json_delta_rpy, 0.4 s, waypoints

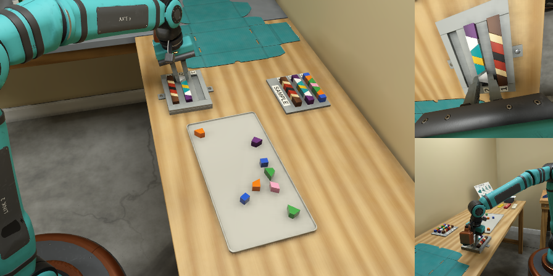R 714 231 40, 16 -7 -99, -90 39 -17, 18. Camera 215 -580 758, 41 55 -73, 80 -60 0

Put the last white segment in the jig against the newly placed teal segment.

{"arm": {"position": {"x": 2.5, "y": -3.0, "z": -5.6}, "rotation": {"roll": 3.3, "pitch": 7.8, "yaw": 0.2}, "grip": 0.12}}
